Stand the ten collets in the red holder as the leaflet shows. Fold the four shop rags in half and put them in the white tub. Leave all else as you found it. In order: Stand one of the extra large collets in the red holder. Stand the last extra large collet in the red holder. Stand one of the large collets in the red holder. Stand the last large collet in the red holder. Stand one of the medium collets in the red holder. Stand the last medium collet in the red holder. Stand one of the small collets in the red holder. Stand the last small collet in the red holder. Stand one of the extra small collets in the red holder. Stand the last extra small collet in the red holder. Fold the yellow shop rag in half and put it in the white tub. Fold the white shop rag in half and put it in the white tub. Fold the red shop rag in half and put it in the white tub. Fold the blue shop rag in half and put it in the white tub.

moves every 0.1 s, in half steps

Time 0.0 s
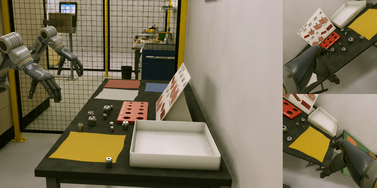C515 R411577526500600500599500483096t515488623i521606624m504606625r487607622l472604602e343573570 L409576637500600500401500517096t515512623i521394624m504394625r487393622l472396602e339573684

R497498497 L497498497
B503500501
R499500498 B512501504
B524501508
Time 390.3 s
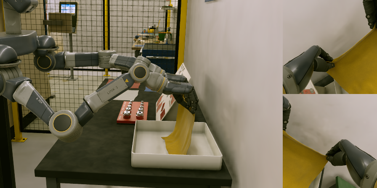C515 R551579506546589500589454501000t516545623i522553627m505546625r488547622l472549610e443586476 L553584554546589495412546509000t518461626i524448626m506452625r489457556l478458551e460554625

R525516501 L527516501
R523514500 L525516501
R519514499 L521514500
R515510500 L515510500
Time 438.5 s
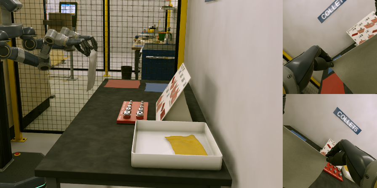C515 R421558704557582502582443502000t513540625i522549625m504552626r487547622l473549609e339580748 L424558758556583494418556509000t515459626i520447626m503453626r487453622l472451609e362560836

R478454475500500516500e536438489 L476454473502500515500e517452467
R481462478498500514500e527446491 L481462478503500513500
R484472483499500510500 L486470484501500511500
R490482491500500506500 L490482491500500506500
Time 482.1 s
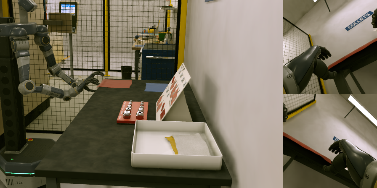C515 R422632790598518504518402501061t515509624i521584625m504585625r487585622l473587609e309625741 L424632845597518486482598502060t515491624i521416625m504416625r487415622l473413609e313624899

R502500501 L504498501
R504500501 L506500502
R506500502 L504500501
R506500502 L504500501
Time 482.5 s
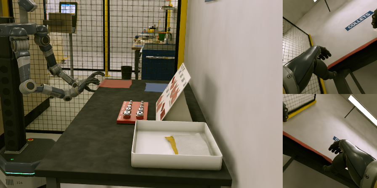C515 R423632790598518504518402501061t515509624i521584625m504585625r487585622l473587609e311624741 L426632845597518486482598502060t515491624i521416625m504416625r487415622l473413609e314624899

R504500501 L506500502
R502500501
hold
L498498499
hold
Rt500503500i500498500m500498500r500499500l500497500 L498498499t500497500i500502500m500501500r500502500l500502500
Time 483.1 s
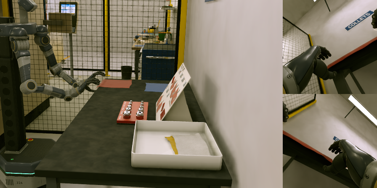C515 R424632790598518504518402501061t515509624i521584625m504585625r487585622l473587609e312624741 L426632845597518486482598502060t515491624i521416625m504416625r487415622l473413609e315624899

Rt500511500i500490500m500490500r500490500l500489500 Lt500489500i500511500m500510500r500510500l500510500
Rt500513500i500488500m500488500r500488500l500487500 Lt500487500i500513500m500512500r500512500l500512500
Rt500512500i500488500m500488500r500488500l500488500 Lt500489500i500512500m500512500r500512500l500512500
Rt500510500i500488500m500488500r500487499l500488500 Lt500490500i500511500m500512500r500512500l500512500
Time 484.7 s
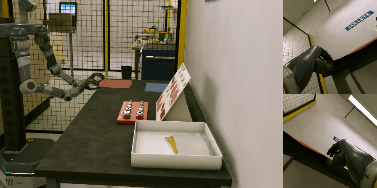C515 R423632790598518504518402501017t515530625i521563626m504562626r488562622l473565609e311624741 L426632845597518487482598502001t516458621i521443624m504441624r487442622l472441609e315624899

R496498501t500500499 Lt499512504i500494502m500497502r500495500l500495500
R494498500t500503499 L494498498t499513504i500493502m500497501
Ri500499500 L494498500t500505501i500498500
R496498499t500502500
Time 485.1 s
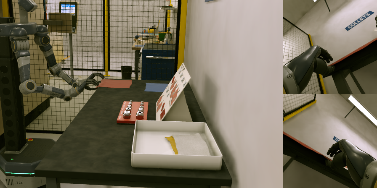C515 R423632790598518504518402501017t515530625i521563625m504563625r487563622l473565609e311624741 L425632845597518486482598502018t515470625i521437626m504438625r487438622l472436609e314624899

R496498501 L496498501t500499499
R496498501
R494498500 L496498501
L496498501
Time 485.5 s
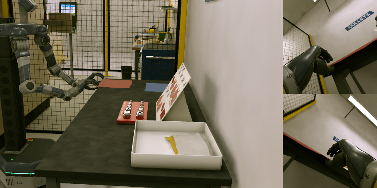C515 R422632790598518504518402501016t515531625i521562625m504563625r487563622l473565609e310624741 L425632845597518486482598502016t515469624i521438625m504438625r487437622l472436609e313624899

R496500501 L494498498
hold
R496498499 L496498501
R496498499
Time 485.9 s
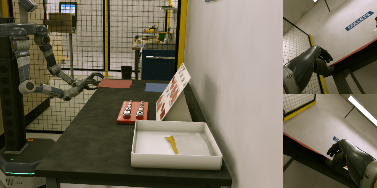C515 R422632790598518504518402501016t515531625i521562625m504563625r487563622l473565609e310625741 L424632845597518487482598502016t515469624i521438625m504438625r487437622l472436609e313624899

hold
hold
Rt500502500i500499500m500499500r500498500l500498500 Lt500499500i500501500m500501500r500503500l500502500
Rt500506500i500495500m500496500r500494500l500495500 Lt500496500i500504500m500505500r500506500l500505500
Ll500505500
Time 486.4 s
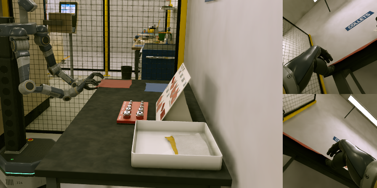C515 R422632790598518504518402501013t515533625i521561625m504562625r487561622l473563609e309625741 L424632845597518486482598502014t515468624i521439625m504439625r487440622l472438609e313624899

R496496499t500506500i500495500m500495500r500494500l500495500 Lt500496500i500505500m500505500r500506500l500506500
Rt500505500i500495500m500495500r500494500l500495500 Lt500496500i500505500m500505500r500506500l500506500
Rt500505500i500495500m500495500r500494500l500495500 Li500505500m500505500r500506500l500506500
Rt500506500i500495500m500495500r500494500l500495500 Lt500496500i500505500m500505500r500506499l501506500
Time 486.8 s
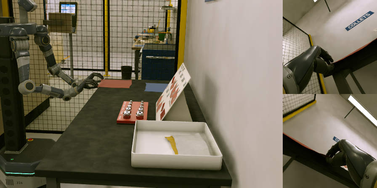C515 R421632790598518504518402501000t515540625i521554626m504555625r487553622l473556609e309625741 L424632845597518486482598502003t515463624i521445625m504446625r487448622l472445609e313624899

Rt500506499i500494499m500495500r500494500l500495500 Lt500496500i500505500m500505500r500506499l501506500
Rt500507499i500493499m500495500l500495500 Lt500496500i500505499m500505500
Rt500505499i500493498m500495500l500496500 Lt500495500i500506499m500505500
Rt500504498i499496499m500498499l500497500 Lt500494500
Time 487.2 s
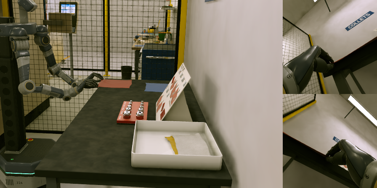C515 R421632790598518504518402501000t515540626i522553626m504552626r487548622l473551609e309625741 L424632845597518486482598502000t515461625i521448626m504450626r487453621l473451610e313624899

Rt500510497i499493498m500497498 Lt500493499
Rt501517494i498491496m500496497 Lt500492497m500503498
Rt502520493i499489496m500495497 Lt501486495i499509497m501505497
Lt501481493i499511496m501506497
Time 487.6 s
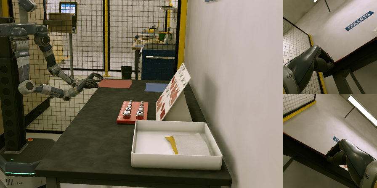C515 R421631790598518504518402501000t515541625i521552626m504552626r487547622l473549609e309625741 L424632845597518486482598502000t515461625i521448626m504452626r487453621l473451609e313624899

hold
L498498499
R498498499 L498496499
hold
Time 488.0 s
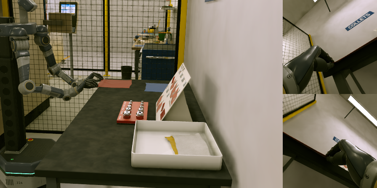C515 R421631790598518504518402501000t515542625i523551626m503552626r487547622l473549609e309625741 L424631845597518486482598502000t516459625i522449626m504452626r487453621l473451609e313624899

L498498501
hold
hold
R498484499501500502500 L498484499501500502500
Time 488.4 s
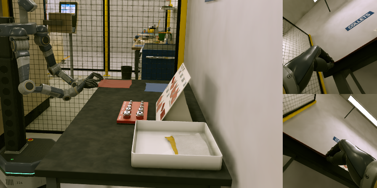C515 R421631790598518504518402501000t515542625i523551626m503552626r487547622l473549609e309625741 L424631845597518486482598502000t516459625i522449626m504452626r487453621l473451609e312624899

R498470499500500506500 L498470499502500507500
R502454501501502513500e472508505 L502454501501500513500
R506442500500502516500e470510512 L507442498502500515500
R511438499500500516500e477510516 L511438499502500515500
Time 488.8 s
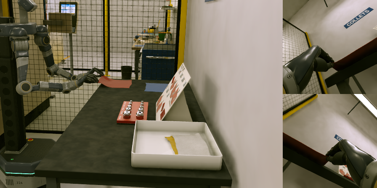C515 R423621790596528503528404501000t515543625i523551626m504551625r487547622l473549609e304626742 L425621845595528487472596504000t516459625i522449626m504452626r487453621l473451609e308625900

R515438498500500516500 L513438497502500517500
R515438498500500516500 L515438498503498518500
R515440498500500516500 L515440498504498516500
R513448499501500513500 L513450499501500513500e500512446
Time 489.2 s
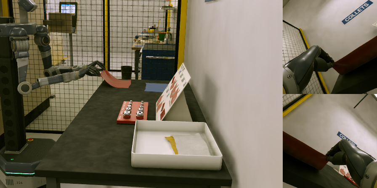C515 R426609790591540503540408501000t515543625i523552626m504550625r487547622l473549609e302628748 L429608845591540488460592505000t516459625i522449626m504452626r487453621l473451609e305629890

R510456501499500510500 L510458501501500511500e515502477
R511460499499500510500e528494497 L509460498502500509500e536490520
R511454497499500512500 L511452499501500511500e561476556
R511444497500500515500 L511446499502498515500e580460572
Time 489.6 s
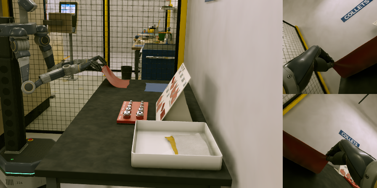C515 R429599790588548503548412501000t515543625i523552626m504550625r487547622l473549609e309627747 L432599845587548488453588506000t516459625i522449626m504452626r487453621l473451609e312627893

R507440496500500516500 L508442492503500518500
R506440493500500516500 L505440489503500518500
R503438490500500516500 L501440488502500517500
R499438487499500518500 L499438487502500517500
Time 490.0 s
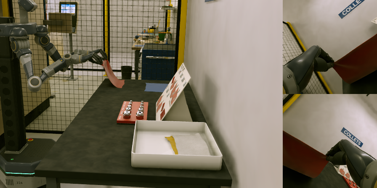C515 R430586788581559503559419501000t515543625i523552626m504550625r487547622l473549609e324617736 L433586842580559490442581507000t516459625i522449626m504452626r487453621l473451609e330615904

R495438488499500518500 L497438487502500517500e578434519
R495438486500502516500 L496438484503500518500e575430513
R494440486500502516500 L494438484503500518500e570432501
R492440483499500518500 L493440481502498517500e565434491
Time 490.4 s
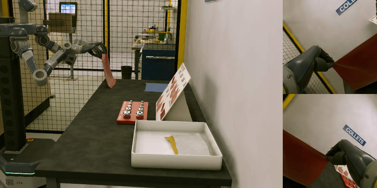C515 R429574785572569502569428501000t515543625i523552626m504550625r487547622l473549609e337605730 L432574839572569491431572509000t516458625i522449626m504452626r487453621l473451609e347601907

R489442478499500518500 L489442478502498517500
R486444475500500516500 L486442475502500517500
R483446472500500516500 L481446470502500517500
R479450469500500516500e522442479 L480450467503500518500
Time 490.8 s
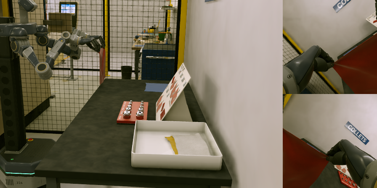C515 R426562779562578502578438502000t515543625i523552626m504550625r487547622l473549609e345592726 L429562833562578492422562509000t516458625i522449626m504452626r487453621l473451609e359587902

R478452467500500516500e517444478 L478452467504500516500
R477454464500500516500e514448481 L476454466502500515500
R478458467500500516500 L478458467502498515500
R481462470500502515500 L481462470502498515500
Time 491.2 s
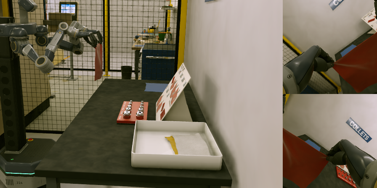C515 R421553772552585502585448502000t515544625i523552626m504551625r487547622l473549609e348581721 L424553825552585494415552510000t516458625i522449626m504452626r487453621l473451609e367574893

R484468477501502513500 L484468477501500513500
R488476484499500510500 L488476484502500509500
R492484492 L492486492501500504500
hold
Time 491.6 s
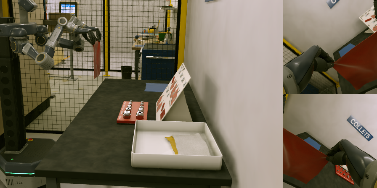C515 R419549768547588501588453502000t515544625i523552626m504551625r487547622l473549609e349575720 L422549822547588495412547511000t516458625i522449626m504452626r487453621l473451609e370567887

hold
hold
hold
hold
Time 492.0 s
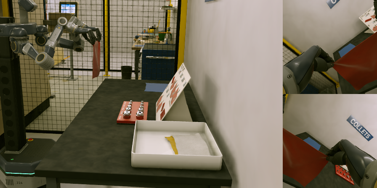C515 R419549768547588501588453502000t515544625i523552626m504551625r487547622l473549609e349575720 L422549822547588495412547511000t516458625i522449626m504452626r487453621l473451609e370567887

L497500503e499498504
Le498498506
hold
hold
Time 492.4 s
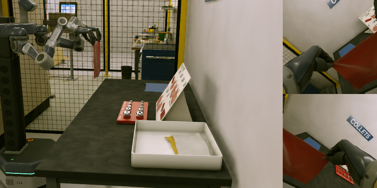C515 R419549768547588501588453502000t515544625i523552626m504551625r487547622l473549609e349574720 L422549822547588495412547511000t516458625i522449626m504452626r487453621l473451609e370567888

hold
hold
hold
hold
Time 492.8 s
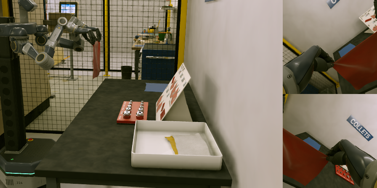C515 R419549768547588501588453502000t515544625i523552626m504551625r487547622l473549609e349574720 L422549822547588495412547511000t516458625i522449626m504452626r487453621l473451609e370567888

hold
hold
hold
B501497500
B502492500
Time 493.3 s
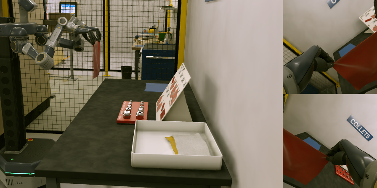C515 R419549768547588501588453502000t515544625i523552626m504551625r487547622l473549609e349574720 L422549822547588495412547511000t516458625i522449626m504452626r487453621l473451609e370567887

B504488500
B505484500
B506479500
B507475500
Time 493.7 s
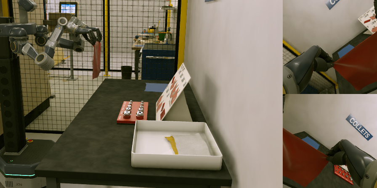C515 R421549761547588501588453502000t515544625i523552626m504551625r487547622l473549609e351574713 L424549815547588495412547511000t516458625i522449626m504452626r487453621l473451609e372567880

B509471500
B510467500
B511464500
B512460500
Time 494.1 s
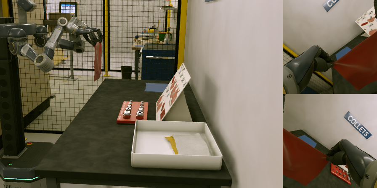C515 R425549747547588501588453502000t515544625i523552626m504551625r487547622l473549609e355574698 L428549801547588495412547511000t516458625i522449626m504452626r487453621l473451609e375567866

B513456500
B514453500
B515450500
B516447500
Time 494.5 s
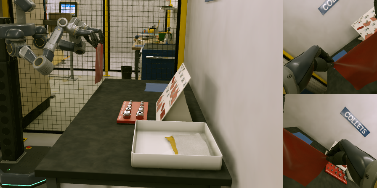C515 R430549726547588501588453502000t515544625i523552626m504551625r487547622l473549609e360574678 L433549780547588495412547511000t516458625i522449626m504452626r487453621l473451609e381567845

B517444500
B517441500
B518439501
B519437501
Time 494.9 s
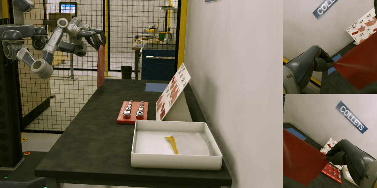C515 R437549700547588501588453502000t515544625i523552626m504551625r487547622l473549609e367574652 L440549754547588495412547510000t516458625i522449626m504452626r487453621l473451609e387567819

B520435500
B520433500
B520432500
B520430500
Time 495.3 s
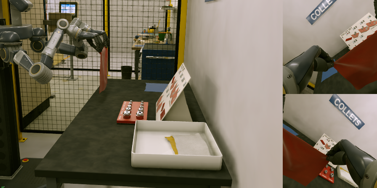C515 R445549670547588501588453502000t515544625i523552626m504551625r487547622l473549609e375574622 L447549724547588495412547510000t516458625i522449626m504452626r487453621l473451609e395567790

B521429500
B521429500
B521429500
B521429500
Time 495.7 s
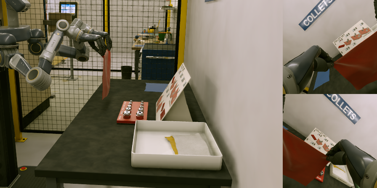C515 R453549638547588501588453502000t515544625i523552626m504551625r487547622l473549609e383574590 L455549692547588495412547510000t516458625i522449626m504452626r487453621l473451609e403567758

B521429500
B521430500
B521431500
B521431500
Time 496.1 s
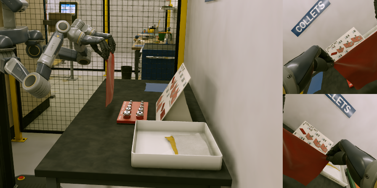C515 R461549607547588501588453502000t515544625i523552626m504551625r487547622l473549609e391574559 L464549661547588495412547510000t516458625i522449626m504452626r487453621l473451609e411567727

B520432501
B520434501
B519436500
B519438500
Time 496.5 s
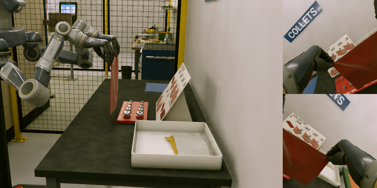C515 R469549577547588502588453502000t515544625i523552626m504551625r487547622l473549609e399574529 L471549631547588495412547510000t516458625i522449626m504452626r487453621l473451609e419567697

B518440500
B517443500
B516445500
B515448500
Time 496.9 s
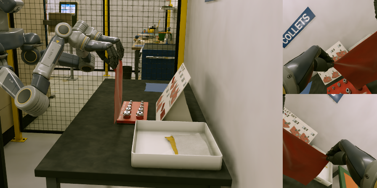C515 R476549551547588502588453502000t515544625i523552626m504551625r487547622l473549609e406574503 L478549606547588495412547510000t516458625i522449626m504452626r487453621l473451609e426567671

B514451500
B514455500
B513458500
B511462500
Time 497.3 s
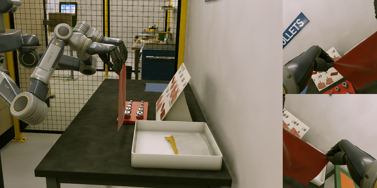C515 R481549531547588502588453502000t515544625i523552626m504551625r487547622l473549609e411574483 L483549585547588495412547510000t516458625i522449626m504452626r487453621l473451609e431567651

B510466500
B509470500
B508473500
B507477500
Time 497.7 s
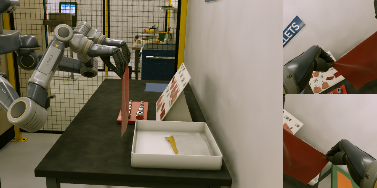C515 R485549517547588502588453502000t515544625i523552626m504551625r487547622l473549609e415574469 L487549571547588495412547510000t516458625i522449626m504452626r487453621l473451609e435567637

B506482500
B504487500
R496498505 B503491501
B502495501
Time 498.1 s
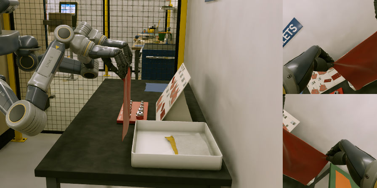C515 R487549511547588502588453502000t515544625i523552626m504551625r487547622l473549609e416574463 L489549565547588495412547510000t516458625i522449626m504452626r487453621l473451609e436567630

hold
hold
hold
hold
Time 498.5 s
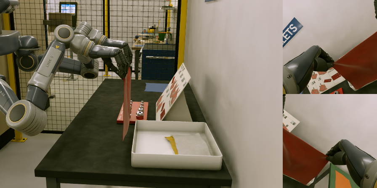C515 R487549511547588501588453502000t515544625i523552626m504551625r487547622l473549609e417574462 L489549565547588495412547510000t516458625i522449626m504452626r487453621l473451609e437567630

hold
hold
hold
hold
